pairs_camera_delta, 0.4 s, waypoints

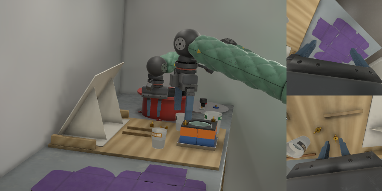R 44 79 2081, -6 98 20, -99 -8 9, 31. L 121 48 1469, -6 98 20, 19 21 -96, 110. Base. Camera 576, 7 -98 -21

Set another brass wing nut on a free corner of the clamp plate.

R: position x=-4 y=+7 z=+8 rotation rx=+0.4 ry=-0.8 rz=+0.1 | L: position x=+0 y=+0 z=+0 rotation rx=+0.1 ry=+0.0 rz=+0.0 | base forward=+0 left=+0 turn_left=+0.0
